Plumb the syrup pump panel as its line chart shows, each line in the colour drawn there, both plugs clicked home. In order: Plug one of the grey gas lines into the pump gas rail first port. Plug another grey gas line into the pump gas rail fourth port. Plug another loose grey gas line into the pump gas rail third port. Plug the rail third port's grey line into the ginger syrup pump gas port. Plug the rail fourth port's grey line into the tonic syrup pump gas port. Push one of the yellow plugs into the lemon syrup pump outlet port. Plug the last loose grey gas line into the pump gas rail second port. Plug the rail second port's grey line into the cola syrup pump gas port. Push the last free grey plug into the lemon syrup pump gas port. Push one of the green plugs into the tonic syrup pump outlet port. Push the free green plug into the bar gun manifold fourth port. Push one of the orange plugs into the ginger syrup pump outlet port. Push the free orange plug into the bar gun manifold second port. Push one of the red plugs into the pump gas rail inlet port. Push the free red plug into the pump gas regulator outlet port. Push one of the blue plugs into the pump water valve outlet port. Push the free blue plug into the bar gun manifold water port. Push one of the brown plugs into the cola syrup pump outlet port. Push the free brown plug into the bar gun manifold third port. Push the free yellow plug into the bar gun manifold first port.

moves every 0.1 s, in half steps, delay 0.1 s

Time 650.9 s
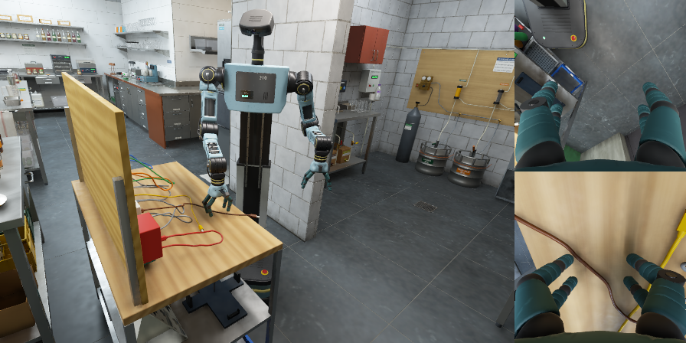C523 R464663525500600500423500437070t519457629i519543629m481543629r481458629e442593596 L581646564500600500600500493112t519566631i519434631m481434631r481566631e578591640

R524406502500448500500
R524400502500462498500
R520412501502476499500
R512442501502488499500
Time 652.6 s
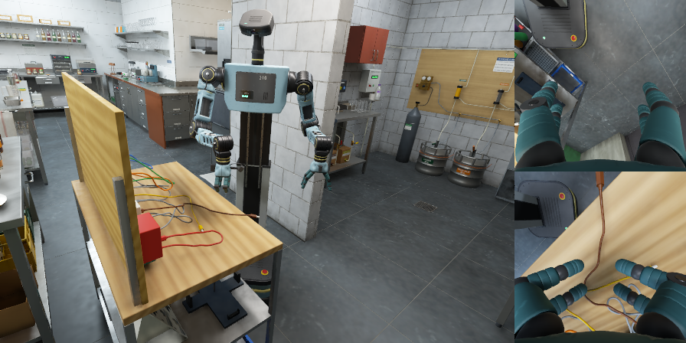C523 R469641528500600499497499400036t519473613i519525613m481525613r481475613e432592595 L581646564500600500600500493112t519566631i519434631m481434631r481566631e578591640

R498482524502406500500t500502499i500497498m500497498r500503498
R498482524502408499500t500495502i500508502m500508502r500492502
R498482524502408499500t500492503
R500482527502408499500
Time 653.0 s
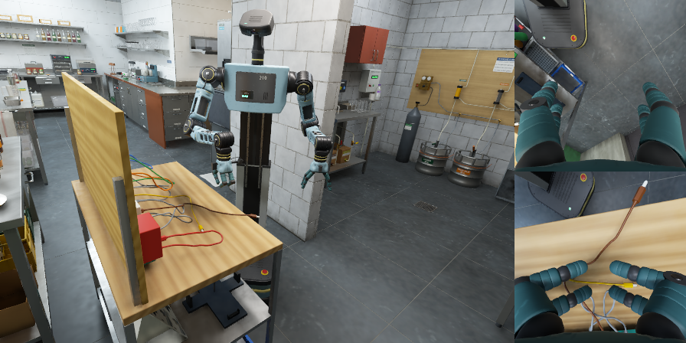C523 R469638532500600500555500417029t519476610i519521609m481521609r481479609e425590594 L581646564500600500600500493112t519566631i519434631m481434631r481566631e578591640

R500482525500408500500
R500482525500406500500r500499500
R500484525502406500500
R498482524502408500500
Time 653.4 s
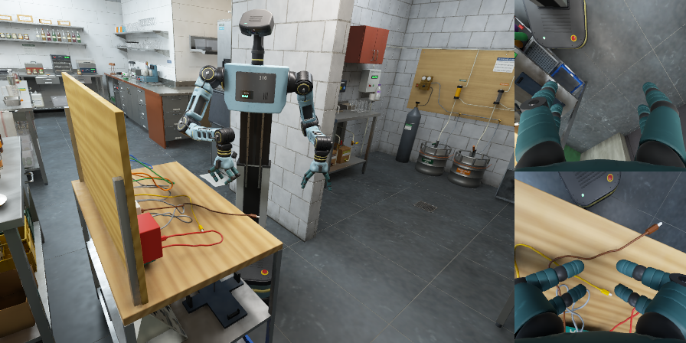C523 R469635536499600499590500457036t519474611i519526611m481526611r481474611e419587593 L581646564500600500600500493112t519566631i519434631m481434631r481566631e578591640

R500482525502408500500
R500482525500410498500
R501484523502418499500
R500488518502432500500
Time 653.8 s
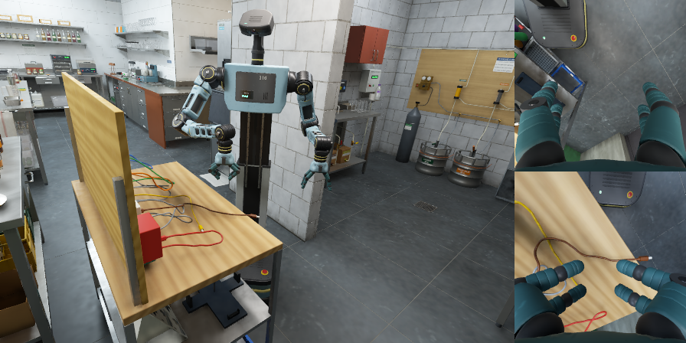C523 R469632540500600499600500508036t519474611i519526611m481526611r481474611e413584591 L581646564500600500600500493112t519566631i519434631m481434631r481566631e578591640

R499490514502448500500
R500492510500462500500
hold
hold
